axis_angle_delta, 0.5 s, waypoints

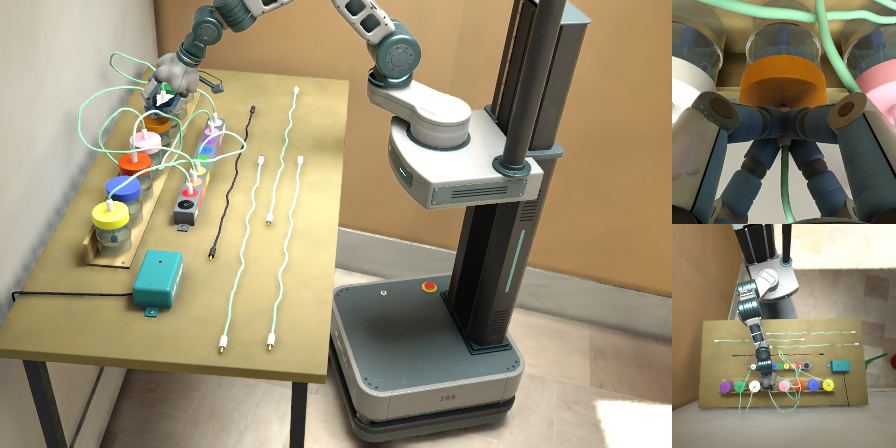R 718 -199 135, 49 -14 -86, 78 52 36, 8, tips 0 -10 154, 9 0 154, 0 17 157, -16 0 157. Base. Camera 734 1453 1049, -23 -76 -61, -97 24 6

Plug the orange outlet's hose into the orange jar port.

position: -0.4 -0.1 -2.0; rotation: 0.16 0.98 -0.11 0.6; gripper: 0.0; thumb: 0.0 2.3 -1.6; index: -3.4 0.0 -2.8; middle: 0.0 -4.3 -3.3; ring: 4.4 0.0 -3.3
base: 0.0 0.0 0.0
